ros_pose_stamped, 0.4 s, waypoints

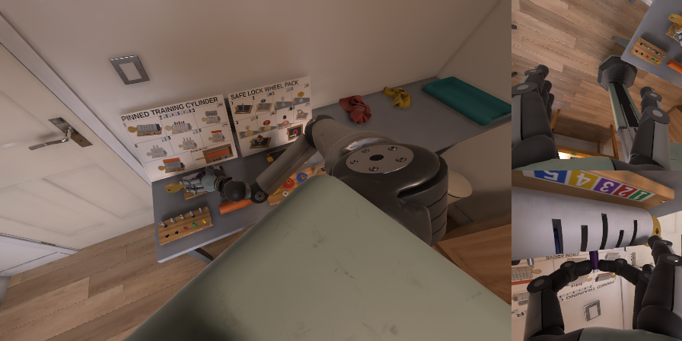R 560 -131 86, 89 17 -41, -18 98 2, 6, tips 0 -15 129, 23 77 145, 0 9 130, -23 78 145. L 454 321 430, 0 0 -100, 0 -100 0, 126, tips 0 76 145, 23 -74 147, 0 -74 147, -23 -74 147. Base. Head -41 56. Camera 108 -47 691, 42 -37 -83, -66 -75 0
right_pose: {position: {x: 0.5600, y: -0.1314, z: 0.0864}, orientation: {x: -0.072, y: 0.837, z: 0.058, w: 0.540}}
right_gripper: {position: 0.0058}
right_thumb: {thumb_x: 0.0000, thumb_y: -0.0149, thumb_z: 0.1287}
right_index: {index_x: 0.0230, index_y: 0.0773, index_z: 0.1450}
right_middle: {middle_x: 0.0000, middle_y: 0.0086, middle_z: 0.1305}
right_ring: {ring_x: -0.0230, ring_y: 0.0780, ring_z: 0.1447}
left_pose: {position: {x: 0.4540, y: 0.3213, z: 0.4302}, orientation: {x: -1.000, y: 0.000, z: 0.001, w: 0.000}}
left_gripper: {position: 0.1261}
left_thumb: {thumb_x: 0.0000, thumb_y: 0.0757, thumb_z: 0.1449}
left_index: {index_x: 0.0230, index_y: -0.0740, index_z: 0.1466}
left_middle: {middle_x: 0.0000, middle_y: -0.0740, middle_z: 0.1466}
left_ring: {ring_x: -0.0230, ring_y: -0.0740, ring_z: 0.1466}
base: {forward: 0.0000, left: 0.0000, turn_left: 0.000}
head: {pan: -0.722, tilt: 0.972}

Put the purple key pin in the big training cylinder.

right_pose: {position: {x: 0.5600, y: -0.1314, z: 0.0804}, orientation: {x: -0.072, y: 0.837, z: 0.058, w: 0.539}}
right_gripper: {position: 0.0000}
right_thumb: {thumb_x: 0.0000, thumb_y: -0.0092, thumb_z: 0.1257}
right_index: {index_x: 0.0230, index_y: 0.0781, index_z: 0.1451}
right_middle: {middle_x: 0.0000, middle_y: 0.0005, middle_z: 0.1260}
right_ring: {ring_x: -0.0230, ring_y: 0.0781, ring_z: 0.1446}
left_pose: {position: {x: 0.4539, y: 0.3211, z: 0.4302}, orientation: {x: -1.000, y: 0.000, z: 0.001, w: 0.001}}
base: {forward: 0.0004, left: -0.0004, turn_left: 0.000}
